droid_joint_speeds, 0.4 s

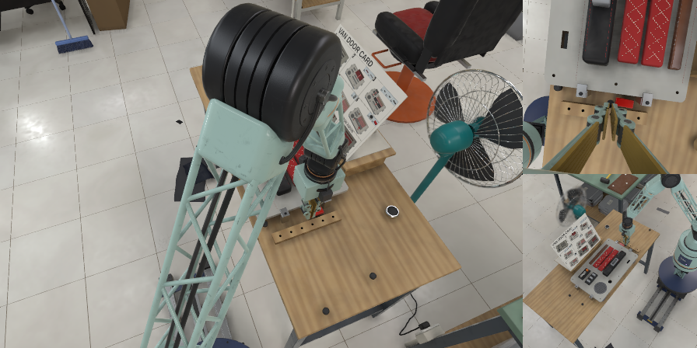R joints 56 30 122 0 28 -55, 383 -514 70, 0 0 -100, 0 -100 0, 5. Torso joints 30. Base. Camera -38 -176 1036, 53 -21 -82, -36 -93 0

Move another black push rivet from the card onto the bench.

[0.12, 0.10, -0.25, 0.00, 0.15, -0.12, 1.00, 0.000, 0.000, 0.000, 0.000]
